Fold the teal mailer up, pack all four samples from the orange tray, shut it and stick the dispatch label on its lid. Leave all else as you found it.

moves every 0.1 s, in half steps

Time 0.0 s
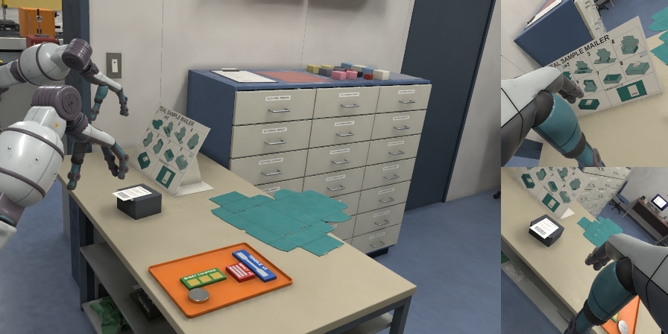C520 R407624548500600500561500579119t521486652i530630654m506630655e364647449 L377617689500600500439500421119t522514652i530370654m506370654e257600705

hold
R500498500 L500498500
R500490500e505500507 L500490500e506510497
R500480498e511498511 L500478498e513514496
R500470500e509486509 L500470498e513504496
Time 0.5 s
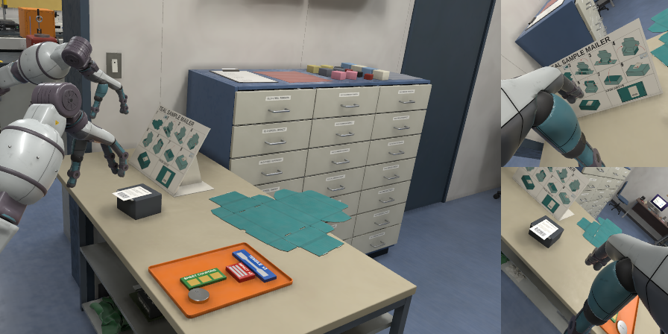C520 R407622548500600500561499579119t521486652i530630654m506630655e365646450 L377615689500600500439500421119t522514652i530370654m506370654e258602704

R498464500e509478507 L498464500e509496493
R498454500e511470509 L498452500e511484491
R498450498e513466512 L498450500e511482489
R500444500500500498500e513460512 L500444498e512472487
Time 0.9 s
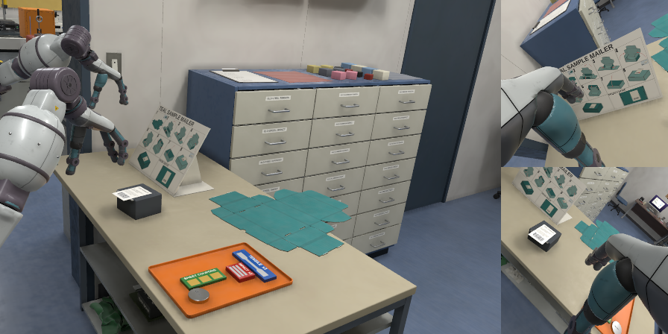C520 R407612548500600501561499579119t521486652i530630654m506630655e368640453 L376605689500600500439500421119t522514652i530370654m506370654e261599703

R500448500e509460507 L500450500502500500500e509472489
R500458500e505462505 L500458500e505474493
R500462500e503466504 L500460500e505474493
R500458500e505464505 L500458500e505470493
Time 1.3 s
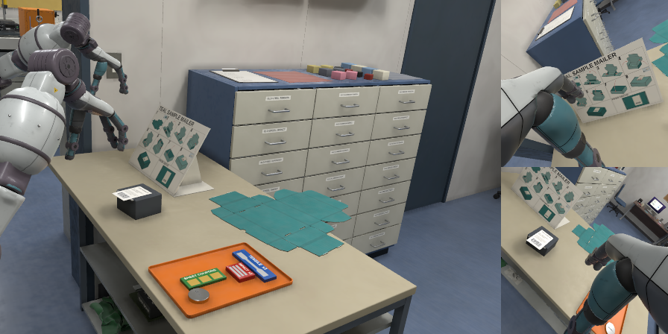C520 R407602548501600501561499579119t521486652i530630654m506630655e369632454 L376595689500600500439501421119t522514652i530370654m506370654e262593701

R500458500e505464505 L500458500e503470492
R500462500e504466503 L500462498e503472492
R500464500e502468502 L500464498e503472492
R500460500e502464502 L500460500e501470492
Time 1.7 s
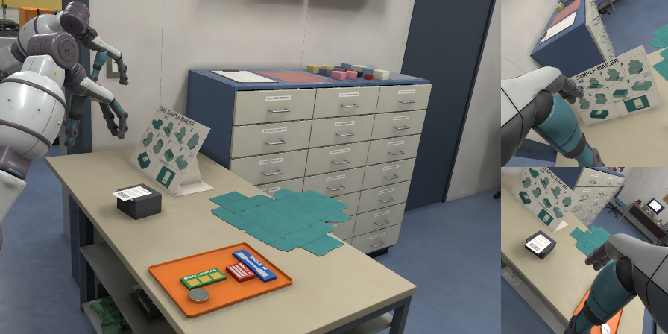C520 R407595548501600501561499579119t521486652i530630654m506630655e370624455 L376587689500600500439501421119t522514652i530370654m506370654e263586699

R500454500e502460502 L500454502e501464492
R500454500e502458502 L500452500e501462490
R498450500e502456502 L500448498e502460488
R498450498e502456500 L500448498502500498500e502460488
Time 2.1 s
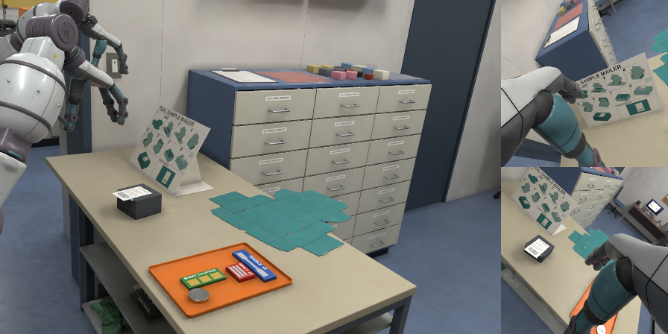C520 R406584547501600501561499579119t521486652i530630654m506630655e371615456 L376575689500600501439501421119t522514652i530370654m506370654e264578696

R500456498502500500500e500460500 L500456498e499464490
R500462500e498464498 L498462500e499468490
R500464500e498464500 L500462500e500468488
R500458500500500498500e498460500 L500458500e498464486
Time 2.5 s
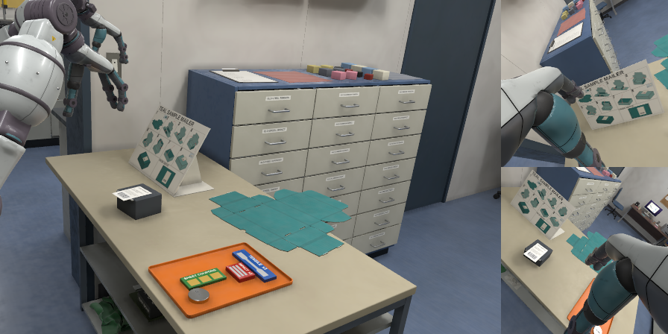C520 R406575547501600502561498579119t521486652i530630654m506630655e371606456 L376566688501600501439502421119t522514652i530370654m506370654e264571694

R498454498e498456498 L498456498e498460484
R498458498e496458497 L498458500e496462483
R500460498e498458498 L500460500e497464479
R500458500e496456497 L500458500e497462475
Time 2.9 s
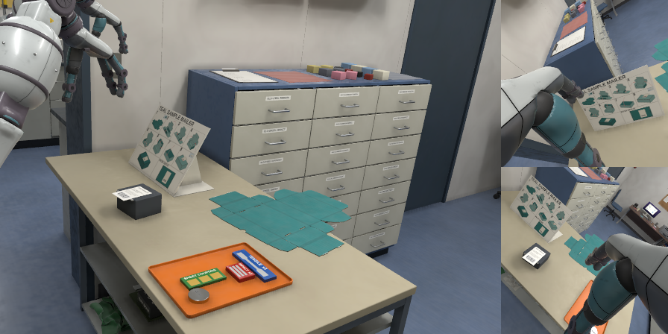C520 R406565547501600502561498579119t521486652i530630654m506630655e370597455 L376557688501600501439502421119t522514652i530370654m506370654e263562690

R500462502e495454495 L502464500e495466473
R502470502500500500500e493458493 L502474502e494470471
R502480502e493466493 L502486502498500502500e495480473
R502490502498500502500e496482497 L501498504e501498478
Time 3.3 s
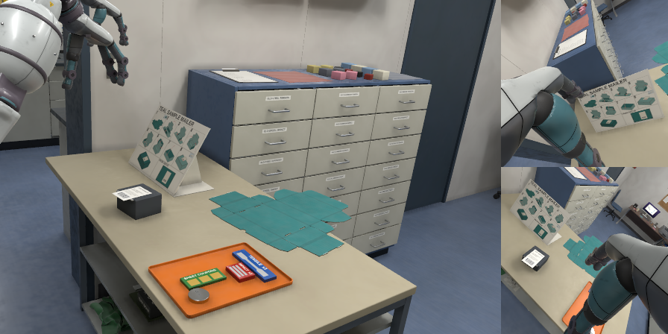C520 R406558547501600501561498579119t521486652i530630654m506630655e369588454 L376550689501600501439501421119t522514652i530370654m506370654e262555684

R504502503e501496504 L503512504e508516489
Re503502504 L506506503500500500500e507512495
L502500502
hold
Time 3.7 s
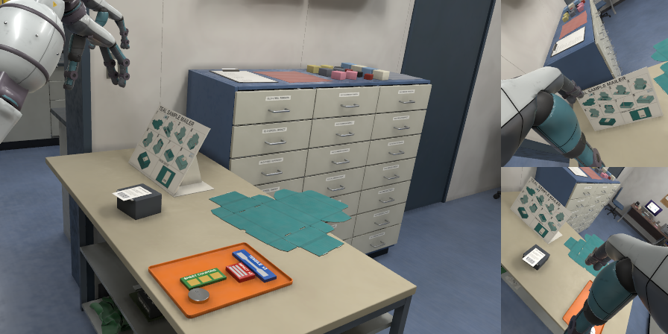C520 R407559548500600500561500579119t521486652i530630654m506630655e369588454 L377553690500600499439499421119t522514652i530370654m506370654e263558682

hold
hold
L500496498 E513500
E540501
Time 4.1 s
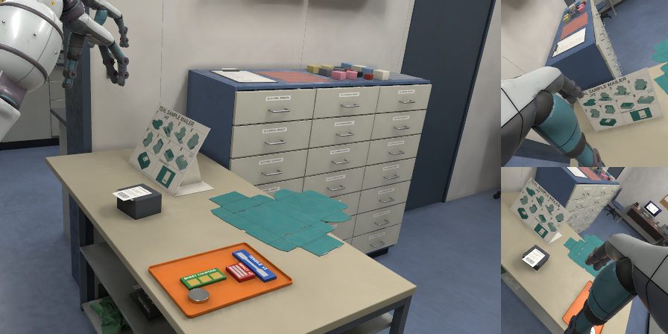C520 R407559548500600500561500579119t521486652i530630654m506630655e369588454 L376552689500600500439500421119t522514652i530370654m506370654e263558682

E575503
E604504
E621504
R498498499 E621504
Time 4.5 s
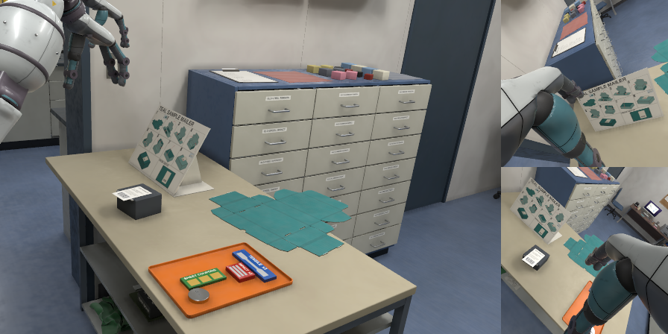C520 R407559548500600500561500579119t521486652i530630654m506630655e369588454 L377552689500600500439500421119t522514652i530370654m506370654e263558682

E604504
E572503
hold
hold
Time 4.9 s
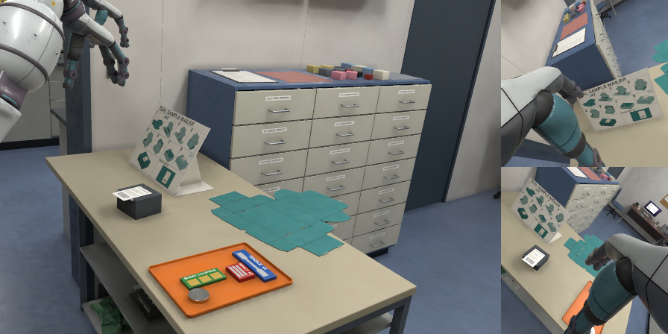C520 R407559548500600500561500579119t521486652i530630654m506630655e369588454 L377552689500600500439500421119t522514652i530370654m506370654e263558682

hold
hold
hold
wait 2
L498500501
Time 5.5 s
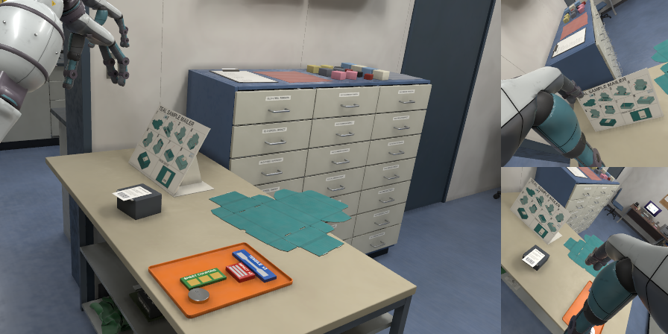C520 R407559548500600500561500579119t521486652i530630654m506630655e369588454 L377552689500600500439500421119t522514652i530370654m506370654e263558682

L495506504
L490514510
L485524517499500498500
L480534523498502497500
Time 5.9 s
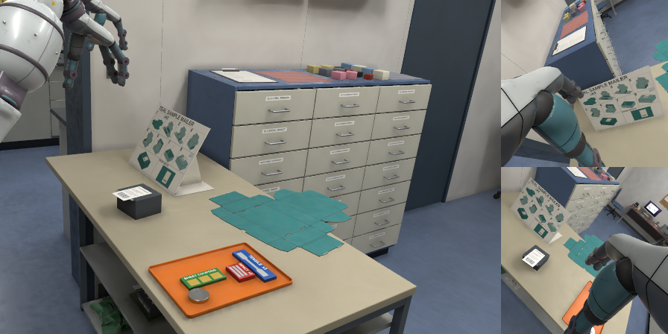C520 R407559548500600500561500579119t521486652i530630654m506630655e369588454 L374556691501600500439500421119t522514652i530370654m506370654e261561684

L472544529
L463554534499502498500
L456562535498504497500
L450570534498504497500
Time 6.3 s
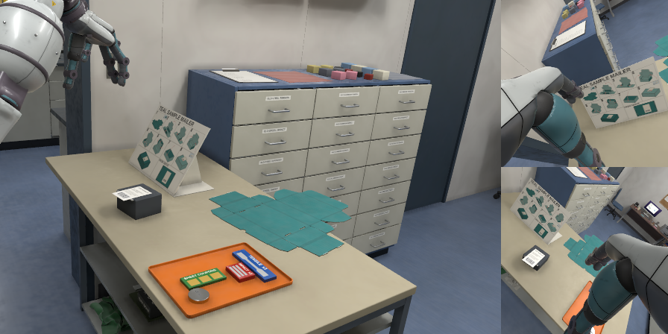C520 R407559548500600501561500579119t521486652i530630654m506630655e369588454 L366568698503600498437501423119t522514652i530370654m506370654e251572690

L442578533498504497500
L433584532498504497500
L427590530499504498500
L420592525499504498500
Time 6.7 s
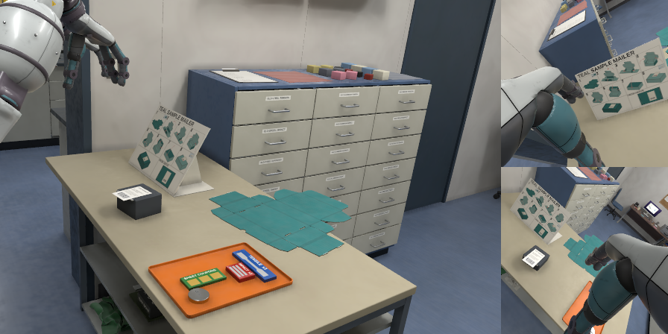C520 R407559548500600501561499579119t521486652i530630654m506630655e369588454 L351587705506600498434502425119t522514652i530370654m506370654e234588696

L416594515499506498500
L411594509498506501500
L407592502500506503500
L405588493500506503500
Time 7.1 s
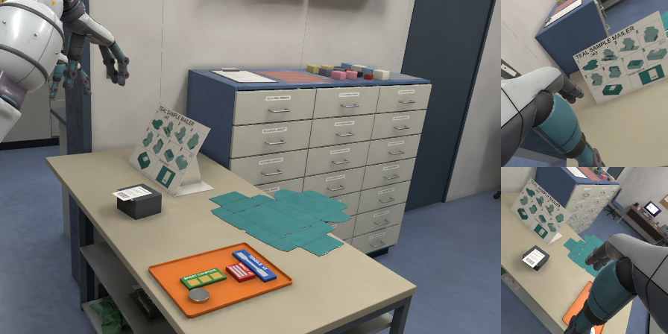C520 R407559548500600501561499579119t521486652i530630654m506630655e369588454 L332607706506600498431503428119t522514652i530370654m506370654e211604698

L404584484500506503500
L404578479500508503500
L408572473500508503500
L411566468501508504500
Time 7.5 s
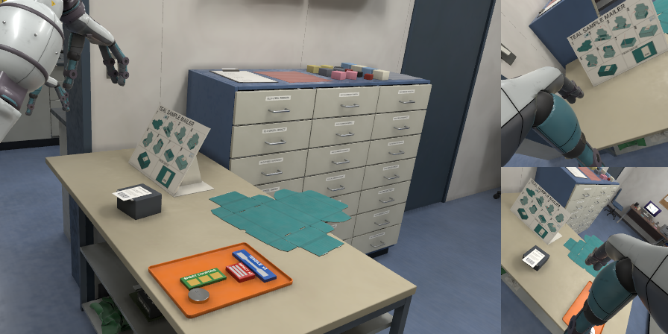C520 R407559548500600501561499579119t521486652i530630654m506630655e369588454 L311623701505600499427503431119t522514652i530370654m506370654e187615696

L414558465501508504500
L423550464501508504500
L430544463499508506500
L440536466498506504500
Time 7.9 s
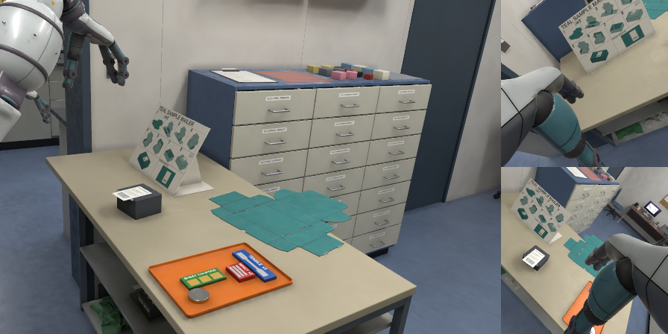C520 R407559548500600501561499579119t521486652i530630654m506630655e369588454 L295633692502600500423502436119t522514652i530370654m506370654e168619691

L448530470500506503500
L458522472500506503500
L467516478
L478510484500502503500
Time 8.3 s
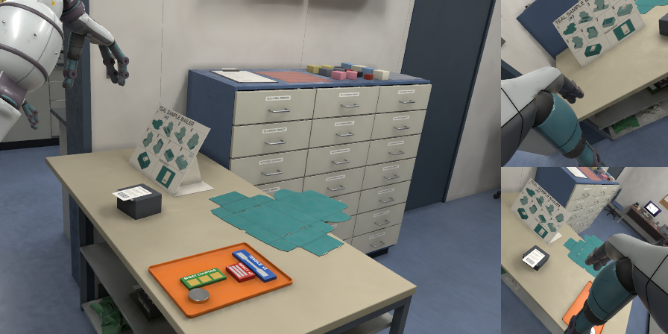C520 R407559548500600501561500579119t521486652i530630654m506630655e369588454 L286638687501600501421501438119t522514652i530370654m506370654e157619688

L488506491
hold
L500502500498500501500
hold
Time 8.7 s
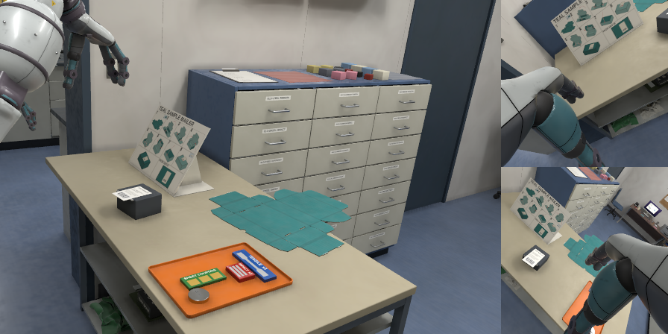C520 R407559548500600500561500579119t521486652i530630654m506630655e369588454 L286639686500600500421500439119t522514652i530370654m506370654e155619688

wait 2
R501502502
R502508506
R503516510498502501500
R504522515500502503500e502512506
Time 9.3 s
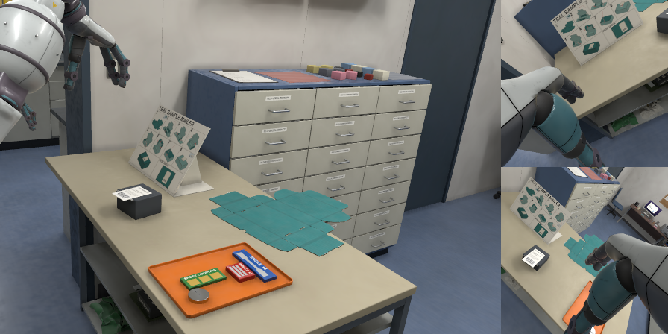C520 R407560549500600500561500579119t521486652i530630654m506630655e369588454 L285638686500600500421500439119t522514652i530370654m506370654e156619688

R505528519500502503500e504520512
R504536525500504503500e504524515
R503544530500504503500e501522512 L501498502
R503552536500502503500e502526516
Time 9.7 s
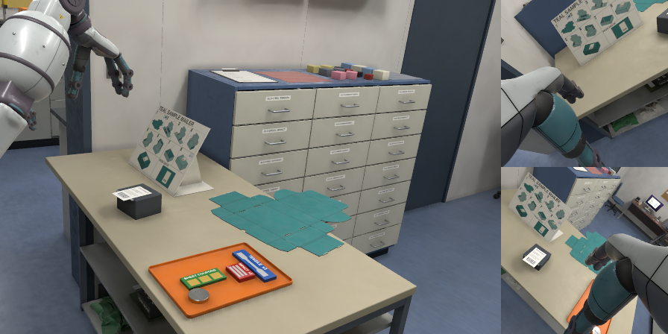C520 R408568554497600499563502578119t521486652i530630654m506630655e370592457 L286638686500600500421500439119t522514652i530370654m506370654e156618688

R502558542498502504500e506532523
R500558548498502504500e506530523
R496566557501502504500e504532525
R491570560501502504500e505536529
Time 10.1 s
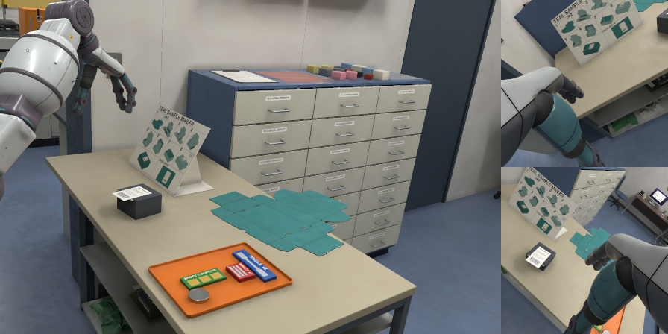C520 R408581565494600498564505577119t521486652i530630654m506630655e371598461 L286638686500600500421500439119t522514652i530370654m506370654e156618688

R487572564500500503500e507540535
R482570570500500503500e507538535
R474572577500498503500e508538542
R469572580e507540545
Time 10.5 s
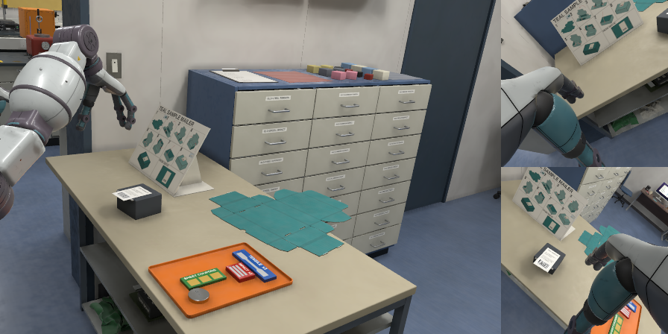C520 R403596580491600497564508577119t521486652i530630654m506630655e373605469 L286638686500600500421500439119t522514652i530370654m506370654e156618688

R461572584500496500500e509538547
R455570586500494500500
R448564586503492500500
R443562586504492499500e505532549
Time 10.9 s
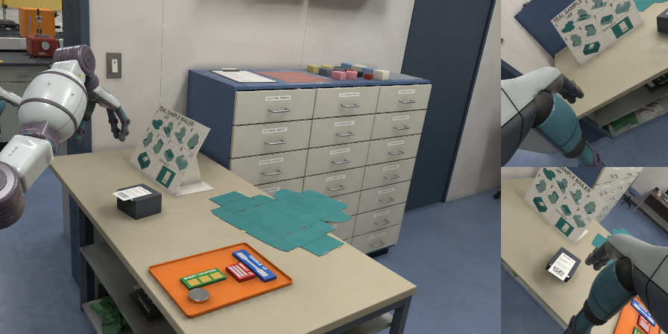C520 R394611598491600496561509579119t521486652i530630654m506630655e375612480 L286638686500600500421500439119t522514652i530370654m506370654e156619688

R439560584503492498500e507526551
R435554582503490498500e508522552
R429548578503490498500e507520551
R427546572503490498500e507516551
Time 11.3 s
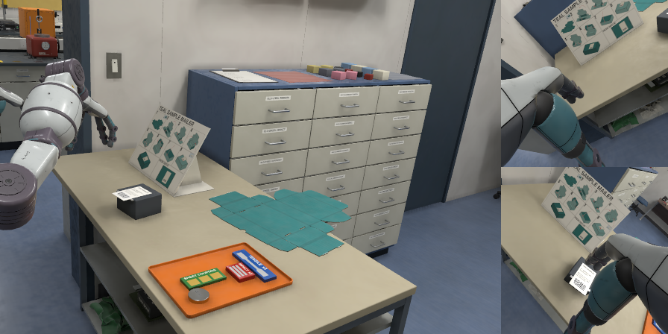C520 R380623615493600496555507583119t521486652i530630654m506630655e377617492 L286639686500600500421500439119t522514652i530370654m506370654e156619688

R428540567503488498500e507512548
R429538561503488498500e507510545
R432532556505488496500e506506543
R434530549505488496500e505506539
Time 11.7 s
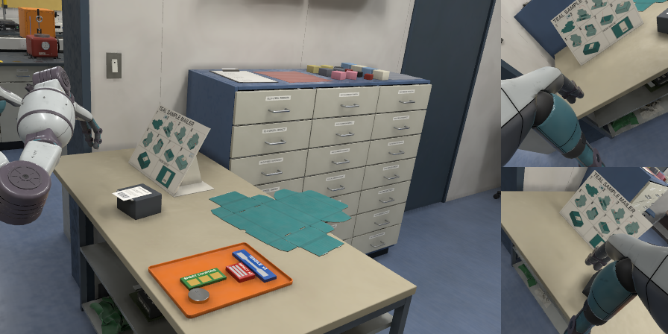C520 R366630628496600497549505587119t521486652i530630654m506630655e378619503 L286638686500600500421500439119t522514652i530370654m506370654e156619688

R439526543503490498500e504504535
R444522536503492498500e503502533
R451518531503492498500e504500528
R457518523502492499500e503500523
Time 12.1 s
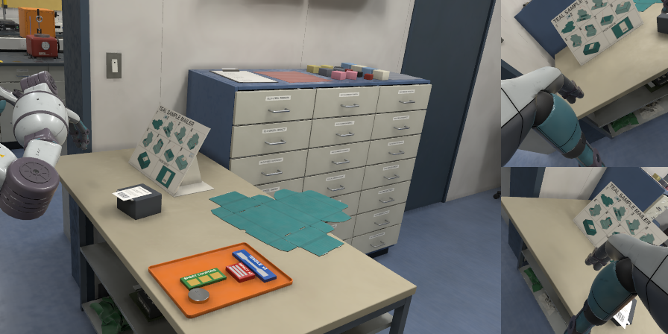C520 R352636637499600499542502591119t521486652i530630654m506630655e379620511 L286638686500600500421500439119t522514652i530370654m506370654e156618688

R465512520502494499500e503500520
R473508514503494500500e503500513
R482508509e502500509
R489504506502498499500e502500506
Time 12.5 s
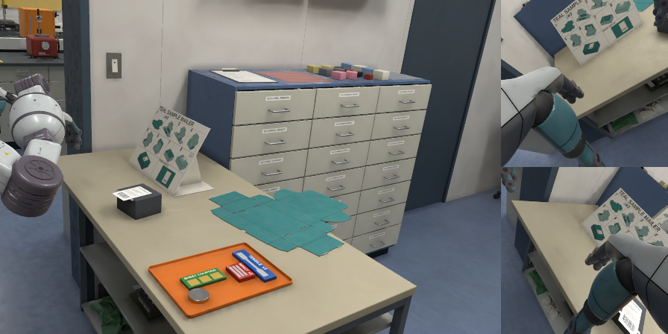C520 R346639640500600500538501592119t521486652i530630654m506630655e380620515 L286639686500600500421500439119t522514652i530370654m506370654e156619688

hold
hold
hold
hold
B500499500
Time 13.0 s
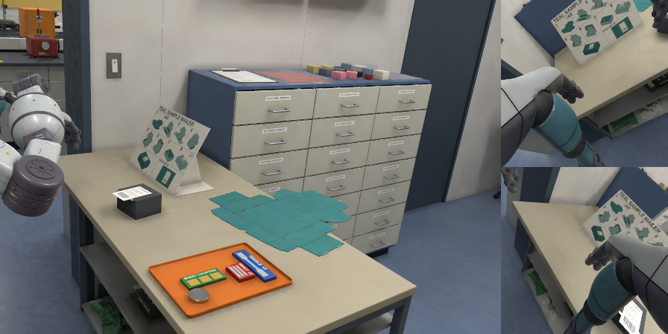C520 R345638641500600500538500592119t521486652i530630654m506630655e380620515 L286638686500600500421500439119t522514652i530370654m506370654e156619688

B500497499
B500495499
B500493499
B500490498
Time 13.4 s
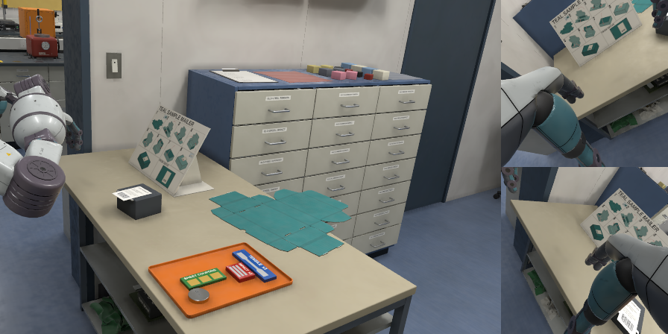C520 R347638639500600500538500592119t521486652i530630654m506630655e381620514 L287638685500600500421500439119t522514652i530370654m506370654e157619687

B500488497
B500486497
B500485497
B500483496
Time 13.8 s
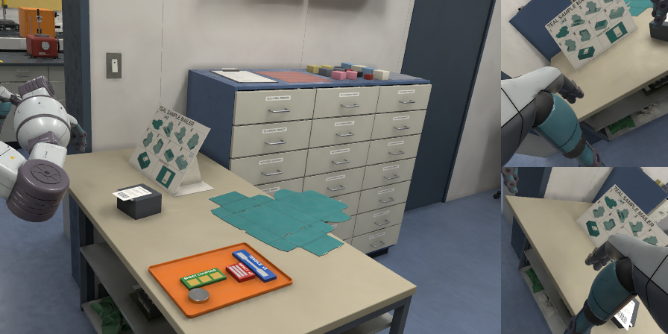C520 R353638634500600500539500592119t521486652i530630654m506630655e385620509 L294638680500600500420500440119t522514652i530370654m506370654e163619684

B500480496
B501478496
B501476495
B500475494
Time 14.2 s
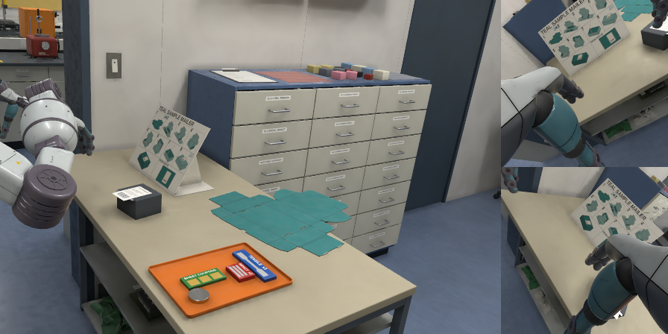C520 R362638627500600500541500591119t521486652i530630654m506630655e392620501 L304638674500600500419500441119t522514652i530370654m506370654e173619680

B500473494
R499500498 B500471494
B500470494
B500469494
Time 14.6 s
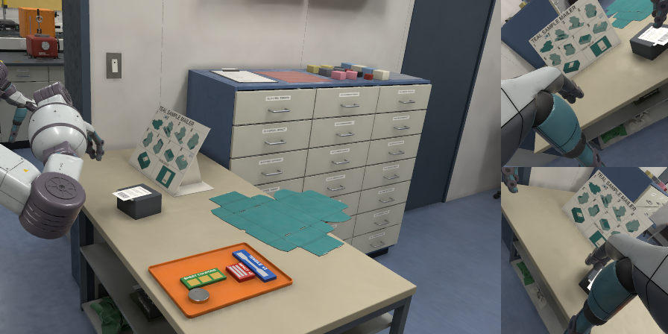C520 R373638616500600500542500591119t521486652i530630654m506630655e401620491 L316638665500600500418500442119t522514652i530370654m506370654e185619673

B500467493
B500465493
B500464493
B501464492
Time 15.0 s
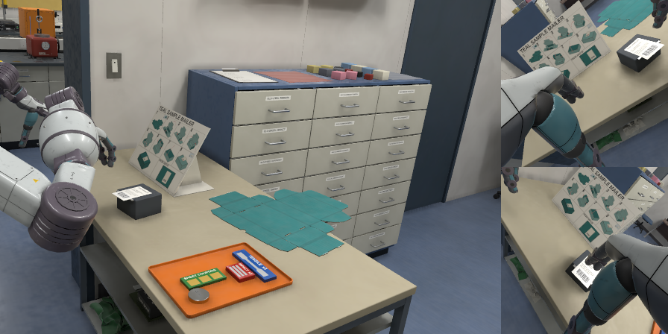C520 R387638604500600500544500590119t521486652i530630654m506630655e411620478 L330638653500600500417500444119t522514652i530370654m506370654e199619665

B501463492
B500462492
R500500500 B500461492
B500460492
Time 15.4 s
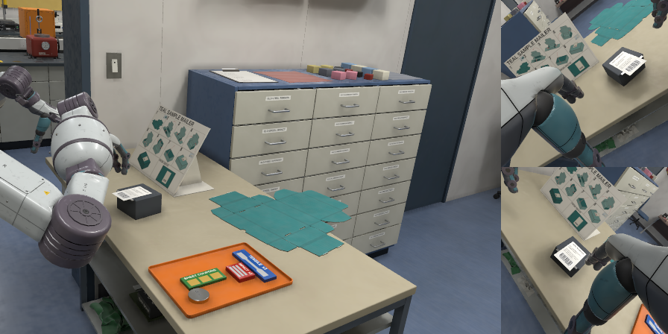C520 R401638590500600500546500589119t521486652i530630654m506630655e423620464 L346639641500600500416500446119t522514652i530370654m506370654e215619656

B500460492
B500460491
B500459491
B500459492
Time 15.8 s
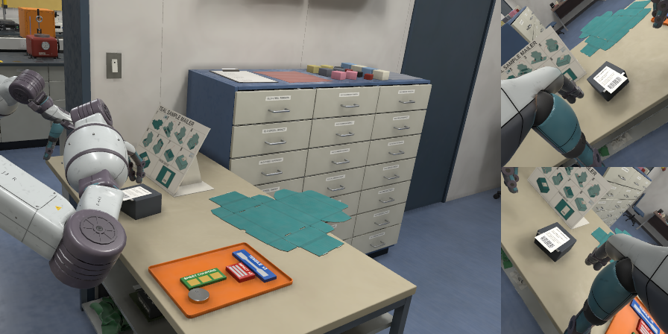C520 R416638575500600500549500587119t521486652i530630654m506630655e434620448 L362639627500600500414500448119t522514652i530370654m506370654e231619646

B500459492
B500459491
B500459491
B501460492
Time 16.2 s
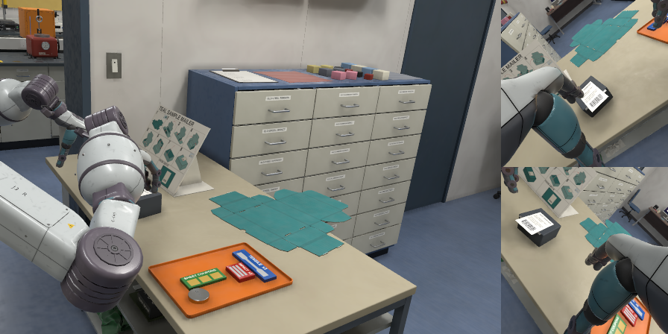C520 R431638559500600500551500586119t521486652i530630654m506630655e446620432 L378638613500600500413500451119t522514652i530370654m506370654e248619635

B501460492
B500461492
B500462492
B500462492
